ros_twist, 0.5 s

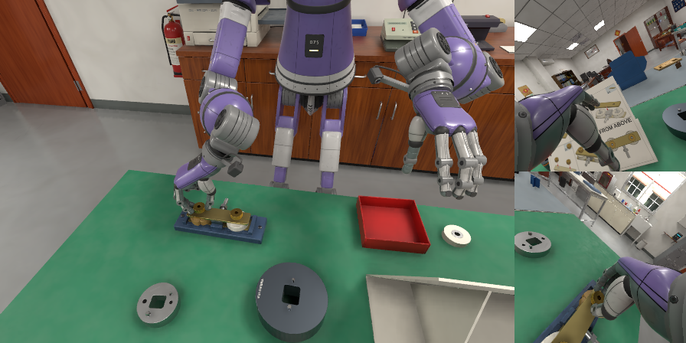R 523 -212 65, 0 -1 -100, 26 -97 1, 23, tips 15 27 125, 24 65 125, 6 65 125, -10 40 66. L 530 217 227, 43 2 -90, -88 -22 -42, 96, tips 15 12 123, 21 -106 124, 4 -106 125, -13 -107 122. Base. Camera 912 40 534, -74 -20 -65, -22 97 -5

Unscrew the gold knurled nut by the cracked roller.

right_twist: {linear: {x: 0.001, y: -0.001, z: -0.001}, angular: {x: -0.01, y: 0.01, z: 1.05}}
right_gripper: {position: 0.005}
right_thumb: {thumb_x: 0.002, thumb_y: 0.028, thumb_z: -0.006}
right_index: {index_x: -0.003, index_y: -0.009, index_z: -0.002}
right_middle: {middle_x: 0.000, middle_y: -0.006, middle_z: -0.003}
right_ring: {ring_x: 0.000, ring_y: 0.000, ring_z: -0.005}
left_twist: {linear: {x: 0.000, y: 0.000, z: 0.000}, angular: {x: 0.00, y: 0.00, z: 0.00}}
left_gripper: {position: 0.096}
left_thumb: {thumb_x: 0.000, thumb_y: 0.000, thumb_z: 0.000}
left_index: {index_x: 0.000, index_y: 0.000, index_z: 0.000}
left_middle: {middle_x: 0.000, middle_y: 0.000, middle_z: 0.000}
left_ring: {ring_x: 0.000, ring_y: 0.000, ring_z: 0.000}
cmd_vel: {linear: {x: 0.000, y: 0.000}, angular: {z: 0.000}}
